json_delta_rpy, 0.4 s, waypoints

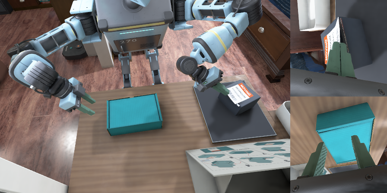R 567 -223 160, 1 43 -90, -100 0 -1, 44. L 557 330 118, 38 76 -52, -24 -46 -85, 0. Base. Camera 965 -25 708, -60 2 -80, 13 99 -7

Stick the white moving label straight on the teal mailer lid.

{"right": {"position": {"x": -0.5, "y": 0.0, "z": 0.5}}, "left": {"position": {"x": -3.5, "y": -12.3, "z": 57.5}, "rotation": {"roll": -1.4, "pitch": 1.2, "yaw": -12.7}}, "base": {"forward": 0.0, "left": -0.1, "turn_left": 0.0}}
